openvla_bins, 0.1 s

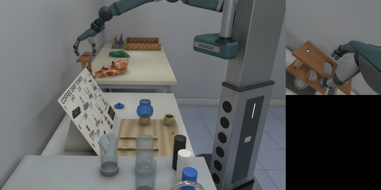R -309 -224 1346, -2 93 37, -100 -2 -1, 72, tips 15 4 124, 23 90 125, 6 90 125. Base. Camera 600, 2 -93 -37

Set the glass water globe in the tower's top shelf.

139 125 122 128 125 127 190 128 128 128 128 128 128 128 128 128 128 128 128
